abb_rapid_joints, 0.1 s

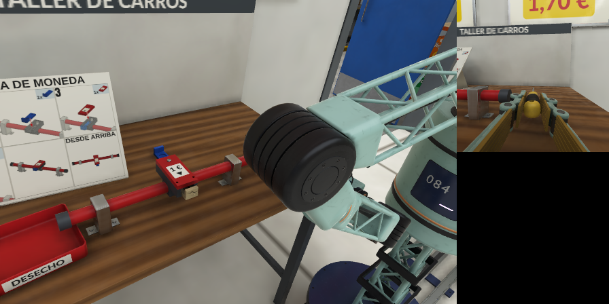R joints 8 98 140 -98 100 65, 317 -375 885, 7 -100 -2, -99 -7 -13, 32. Torso joints 286. Base. Camera 980 128 1420, -55 -63 -55, -80 59 12
MoveAbsJ [8.1,97.7,139.9,-97.6,99.8,64.6], vmax, fine, tool0;
g_MoveTo 32.0;
Set_torso [285.6];
Set_base [0.0,0.0,0.0];

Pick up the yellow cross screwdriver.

MoveAbsJ [6.7,95.4,137.5,-85.3,93.5,74.5], vmax, fine, tool0;
g_MoveTo 0.0;
